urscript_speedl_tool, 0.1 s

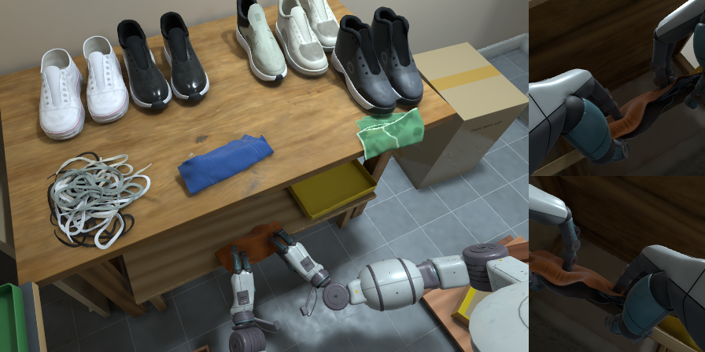R 57 1132 483, -54 54 65, -35 -84 42, 32, tips 22 31 153, 30 83 155, 5 83 155. L -61 1138 427, -17 47 86, 10 88 -46, 47, tips 21 -28 153, 29 -82 155, 6 -108 154. Base. Camera 1495, 1 83 56, 100 -1 0

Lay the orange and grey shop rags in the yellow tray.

speedl(in_tool([0.001, 0.013, -0.003, 0.00, 0.00, 0.00]), a=5) # right
rq_move(207) # right
set_thumb([0.000, 0.000, 0.000]) # right
set_index([0.000, 0.000, 0.000]) # right
set_middle([0.009, -0.006, -0.002]) # right
speedl(in_tool([0.001, -0.012, -0.007, -0.06, 0.00, 0.00]), a=5) # left
rq_move(165) # left
set_thumb([0.000, 0.000, 0.000]) # left
set_index([0.000, 0.015, 0.005]) # left
set_middle([0.000, 0.000, 0.000]) # left
set_base([0.000, 0.000, 0.00])
